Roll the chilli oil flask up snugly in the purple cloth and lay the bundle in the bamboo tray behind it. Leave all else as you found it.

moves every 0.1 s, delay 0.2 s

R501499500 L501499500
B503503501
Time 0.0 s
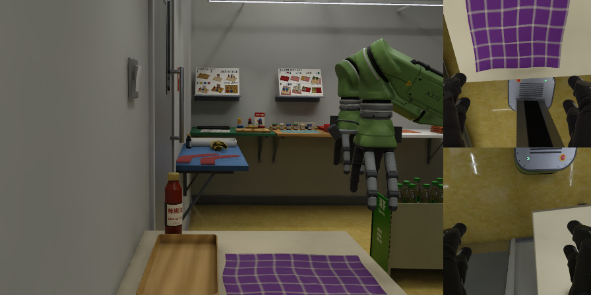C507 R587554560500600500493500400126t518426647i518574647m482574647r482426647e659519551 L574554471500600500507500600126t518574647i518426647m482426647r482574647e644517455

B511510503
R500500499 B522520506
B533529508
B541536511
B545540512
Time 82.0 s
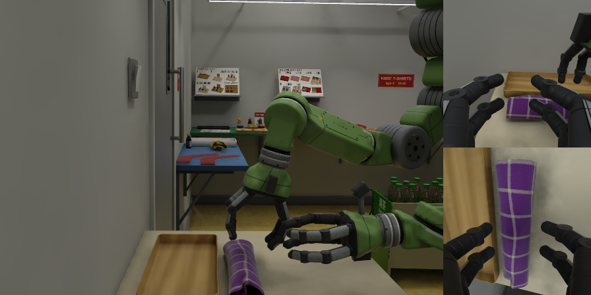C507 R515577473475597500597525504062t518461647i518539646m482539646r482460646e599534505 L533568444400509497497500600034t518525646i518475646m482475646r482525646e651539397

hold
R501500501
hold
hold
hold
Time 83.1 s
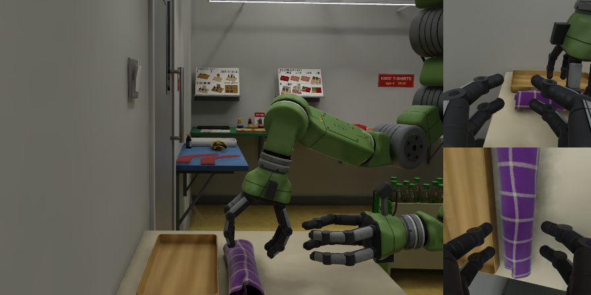C507 R515577467474597499597526504062t518461647i518539646m482539646r482460646e597533502 L540567440400509496496500600034t518525646i518475646m482475646r482525646e654536392

R494520501499501501500t500507499i500490499m500490499r500510499
R494520500499501501500t500502500i500498500m500498500r500502500
R495520501t500498500i500502500m500502500r500498500
R496516501500501500500i500504501m500504501
R498510501t500498500
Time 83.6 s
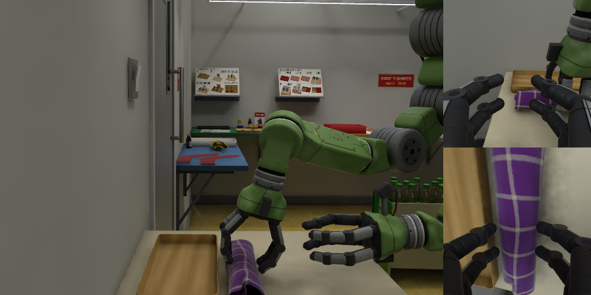C507 R512586467474597499597526502052t518466646i518533646m482533646r482466646e596535502 L540567440400509496496500600034t518525646i518475646m482475646r482525646e654536392

R500502500500501501500
hold
hold
Rt500503500i500497500m500497500r500503500
Rt500505500i500495500m500495500r500505500
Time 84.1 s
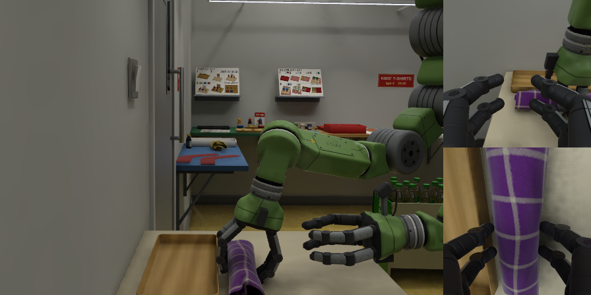C507 R511590467474597500597526500058t518463646i518537647m482537647r482463646e596536502 L540567440400508496496500600034t518525646i518475646m482475646r482525646e654536392

Rt500505500i500495500m500495500
Rt500505500i500495500m500495500r500505500
Rt500505500i500495500m500495500r500504500
Rt500505500i500495500m500495500r500505500
Rt500505500i500495500m500495500r500504500
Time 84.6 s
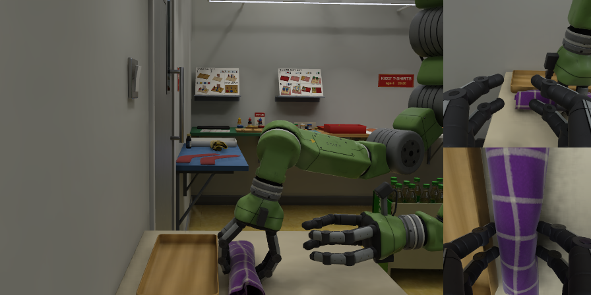C507 R511590467474597500597526500046t518469647i518531647m482531647r482469646e596536502 L540567440400509496496500600034t518525646i518475646m482475646r482525646e654536392

Rt500506500i500494500m500494500r500505501
Rt500501499r500505500
Rt500501499i500497499m500493499r500506499
Ri500498499m500498499r500507499
Rt500506499i500492498m500492498r500508498
Rt500511498i500485496m500485496r500515496
Rt500514496i500479494m500479494r500520494
hold
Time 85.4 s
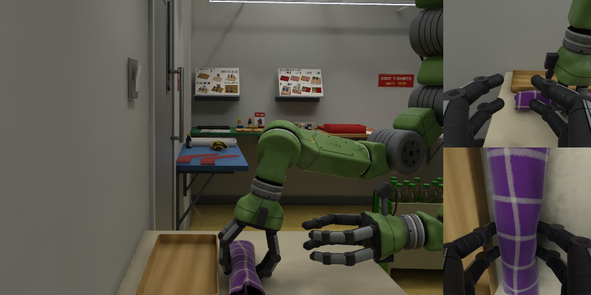C507 R511590467474597500597526500044t518470647i518530647m482530647r482470647e596536502 L540567440400509496496500600034t518525646i518475646m482475646r482525646e654536392

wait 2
R501488501t500504499i500493498m500493498r500507498
R500476501t500509498i500486496m500486496r500514496
R496469500t500513497i500480494m500480494r500520494
R492469501
R481477501
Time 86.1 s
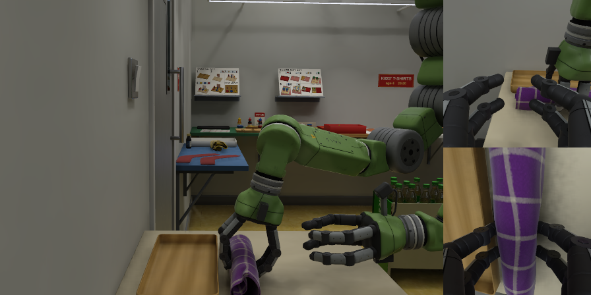C507 R511586467474597500597526500044t518470646i518530647m482530647r482471647e595535502 L540567440400509496496500600034t518525646i518475646m482475646r482525646e654536392

R471487502
R464495502
R461498503500499500500
R460498503
R461498503
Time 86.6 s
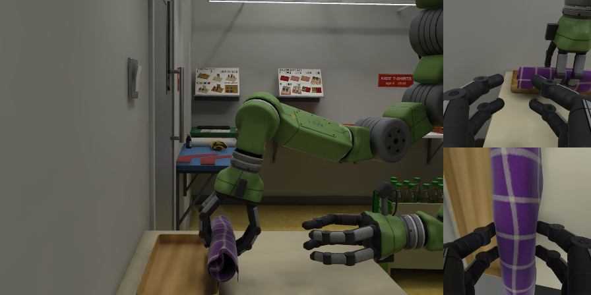C507 R499577468474597500597526500043t518470647i518530647m482530647r482471647e585528499 L540567440400509496496500600034t518525646i518475646m482475646r482525646e654536392

R465499503
R471503503
R481512501
R491520501
R502522501e499503500
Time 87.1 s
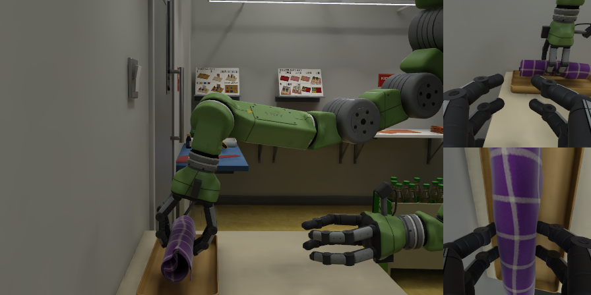C507 R479578469475597500597525501043t518470647i518530647m482530647r482471647e568518496 L540567440400509496496500600034t518525646i518475646m482475646r482525646e654536391

R507518501e505506501
R511513501e508509502
R511508501e508510502
R507503501e505506501
Re501501500
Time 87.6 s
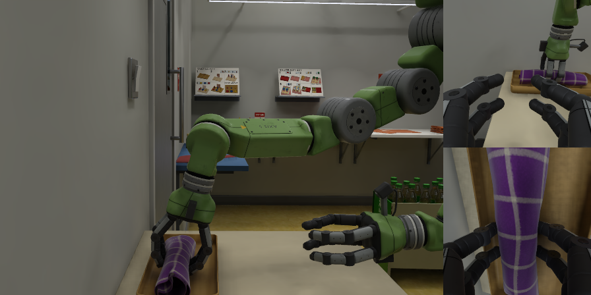C507 R479588469474597500597526501043t518470647i518530647m482530647r482471647e567519496 L540567440400509496496500600034t518525646i518475646m482475646r482525646e654536391

Ri500481495
hold
hold
hold
R502500500t500512497m500481495r500519495
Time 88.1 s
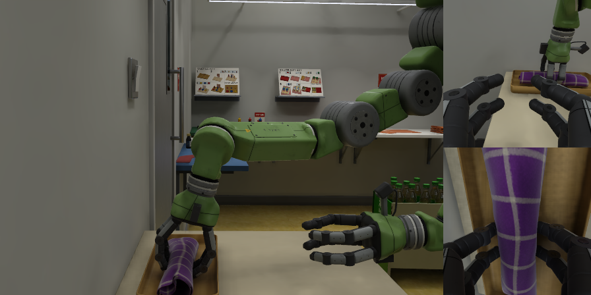C507 R480589469474597500597526501043t518470647i518529647m482530647r482471647e569521496 L540567440400509496496500600034t518525646i518475646m482475646r482525646e654536392

Rt500507498i500488497m500488497r500512497
R501500501t500498499i500500499m500500499r500500499
R501500501t500493500i500508500m500507500r500492500
Rt500492500i500509500m500509500r500491500
Ri500508500r500492500
Rt500498500i500503500m500503500r500497500
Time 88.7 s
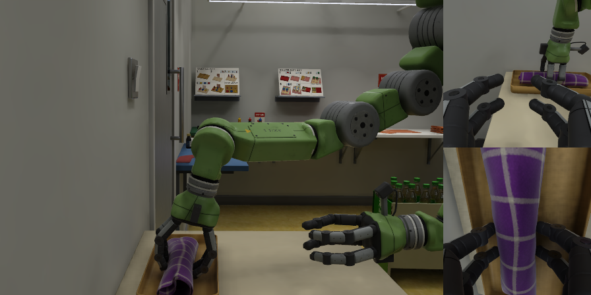C507 R480589469474597500597526501051t518466646i518533646m482533646r482467647e569521496 L540567440400509496496500600034t518525646i518475646m482475646r482525646e654536392

hold
R502496501
R504487501
R507477501
R510471502
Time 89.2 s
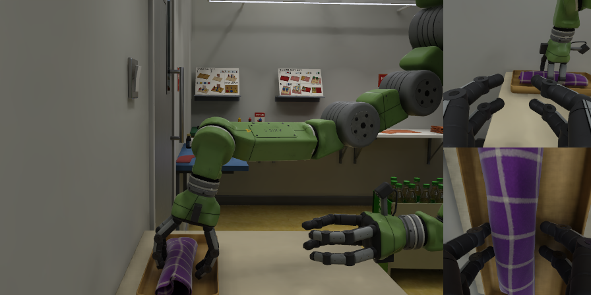C507 R481589469474597500597526501060t518462646i518538646m482538647r482462647e569521496 L540567440400509496496500600034t518525646i518475646m482475646r482525646e654536392

R513469504
R520471510
R528475517
R536476524
R541475528
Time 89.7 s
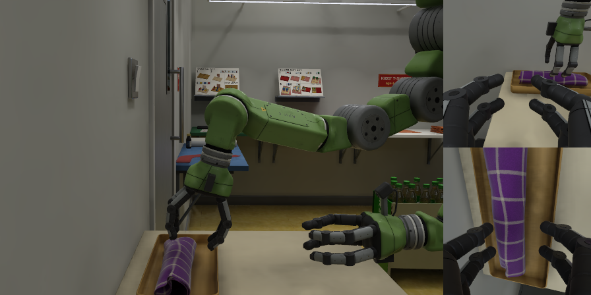C507 R488574472474596499596526501060t518462646i518538646m482538647r482462647e575522499 L540567440400508496496500600034t518525646i518475646m482475646r482525646e654536392

R542476529
R539478527
R531482521
R521487515
R511494508
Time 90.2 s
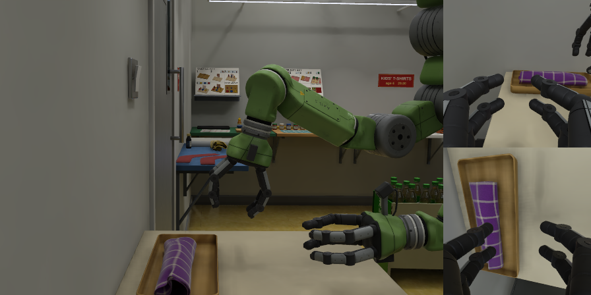C507 R508562485473596499596527501060t518462646i518538646m482538647r482462647e593528507 L540567440400508496496500600034t518525646i518475646m482475646r482525646e654536392

hold
hold
hold
hold
hold
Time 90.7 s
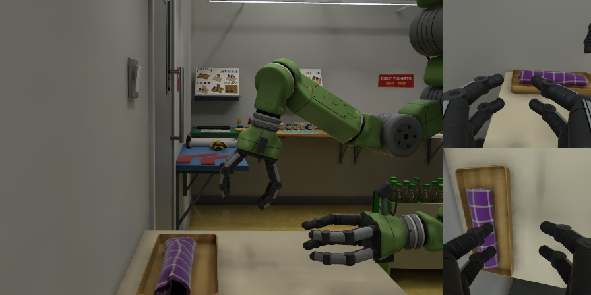C507 R512559488474597499597526501060t518462646i518538646m482538647r482462647e597528509 L540567440400509496496500600034t518525646i518475646m482475646r482525646e654536392

hold
hold
hold
hold
hold
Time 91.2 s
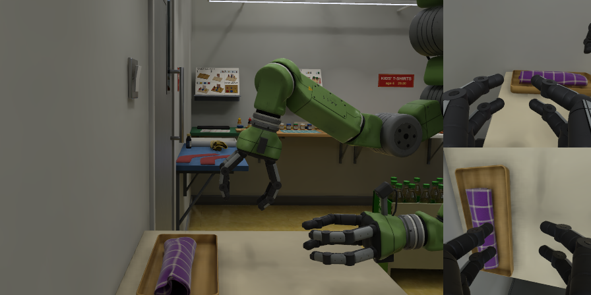C507 R512559488474597500597526501060t518462646i518538646m482538647r482462647e597527509 L540567440400509496496500600034t518525646i518475646m482475646r482525646e654536392

hold
hold
hold
hold
hold
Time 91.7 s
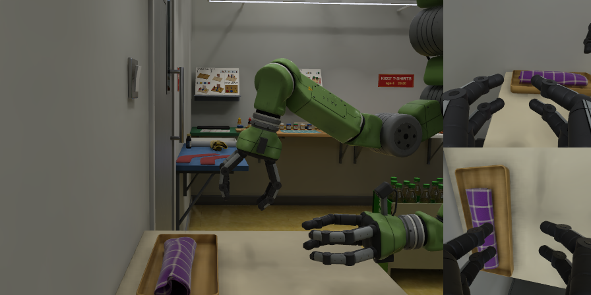C507 R512559488474597500597526501060t518462646i518538646m482538647r482462647e597527509 L540567440400509496496500600034t518525646i518475646m482475646r482525646e654536392

done
